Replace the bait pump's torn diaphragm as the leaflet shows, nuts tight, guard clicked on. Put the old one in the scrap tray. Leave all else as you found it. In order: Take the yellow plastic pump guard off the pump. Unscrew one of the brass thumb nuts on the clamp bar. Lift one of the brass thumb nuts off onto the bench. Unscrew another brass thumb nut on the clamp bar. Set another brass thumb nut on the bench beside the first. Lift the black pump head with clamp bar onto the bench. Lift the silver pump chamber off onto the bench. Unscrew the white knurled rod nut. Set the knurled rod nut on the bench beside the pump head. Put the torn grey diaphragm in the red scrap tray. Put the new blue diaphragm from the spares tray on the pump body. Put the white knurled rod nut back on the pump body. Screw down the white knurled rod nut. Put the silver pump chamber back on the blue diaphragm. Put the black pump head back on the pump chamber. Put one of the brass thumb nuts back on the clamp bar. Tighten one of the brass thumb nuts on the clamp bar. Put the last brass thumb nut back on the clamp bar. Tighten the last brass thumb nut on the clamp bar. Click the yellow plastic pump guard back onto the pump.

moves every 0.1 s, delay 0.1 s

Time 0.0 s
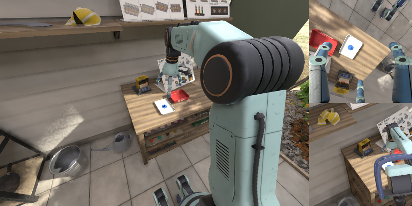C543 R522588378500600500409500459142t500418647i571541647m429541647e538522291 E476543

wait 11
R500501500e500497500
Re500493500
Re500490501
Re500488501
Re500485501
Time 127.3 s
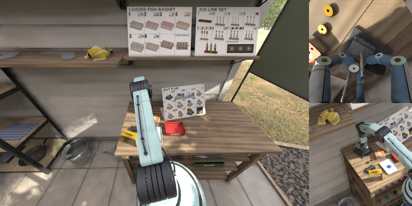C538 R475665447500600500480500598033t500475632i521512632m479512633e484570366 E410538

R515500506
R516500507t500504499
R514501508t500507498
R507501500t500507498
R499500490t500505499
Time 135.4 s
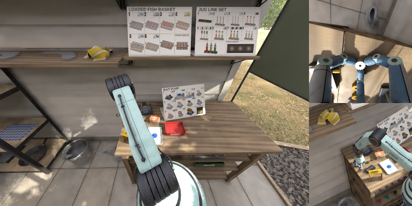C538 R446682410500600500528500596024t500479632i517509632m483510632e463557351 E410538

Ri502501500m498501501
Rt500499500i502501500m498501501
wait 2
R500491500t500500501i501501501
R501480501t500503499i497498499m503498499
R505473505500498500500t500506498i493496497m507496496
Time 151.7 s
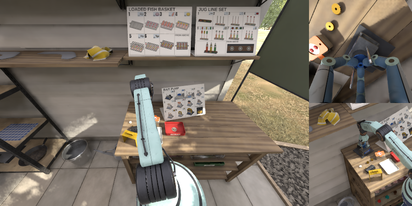C538 R478661445500600500479500598012t500486632i513507632m489507632e485567364 E410538

R500504500
hold
hold
hold
R500503500
R500507500
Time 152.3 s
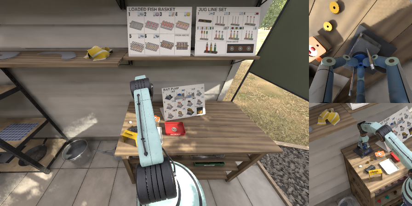C538 R478663445500600500479500598012t500486632i513507632m489507632e485567365 E410538

R500509501
R500507501i497499498m502498498
R500504500t500501500i499500500m501500500
Rt500499500i501501500m499501500
Rt500497500i503502500m497502500
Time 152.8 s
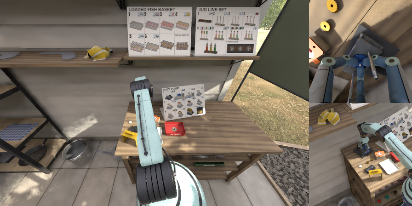C538 R478666445500600500479500598012t500485632i513507632m489507632e485569365 E410538

Rt500496500i504502500m497502500
Rm497502500
Rt500498500m497502500
hold
Rm498500500
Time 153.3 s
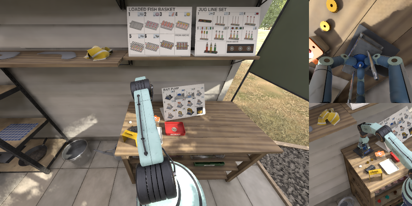C538 R478666445500600500479500598022t500481632i517510632m484510632e485569365 E410538

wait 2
R500490500
R500479500
R500471500
R500470500t500496500i503502500m497502500
R500468500
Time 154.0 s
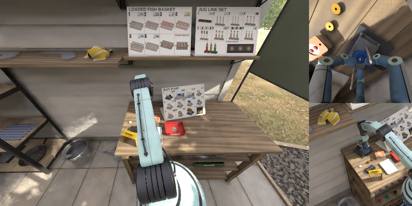C538 R478659445500600500479500598022t500481632i517510632m483510632e485565364 E410538

R500470499
R497476496500501500500
R492486491500503500500
R483494482499505500500
R475500472499507499500
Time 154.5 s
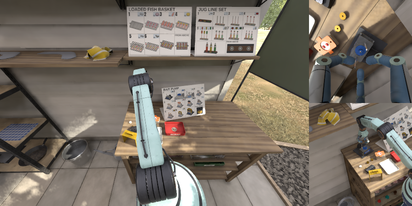C538 R476645444500600501481499598029t500477632i520512633m480511632e484558360 E410538

R469504465500508499500
R467507464500508500500
R471514468500508500500
R475523472499509500500
R477532474499509501500
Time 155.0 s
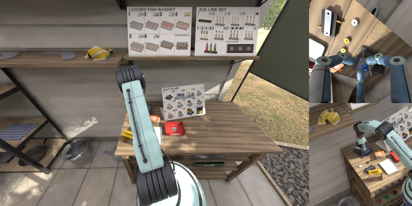C538 R461648427501600501495499600030t500477632i520512633m480511632e475547349 E410538

R477537475500509501500
R478537476500509500500
R480534478500508500500
R484527482500506500500
R489517488500504500500
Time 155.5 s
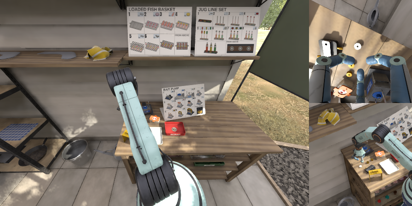C538 R449667413500600500512500599030t500477632i520512633m480511632e467550347 E410538

R495508494
hold
hold
hold
R500508500
R500516500
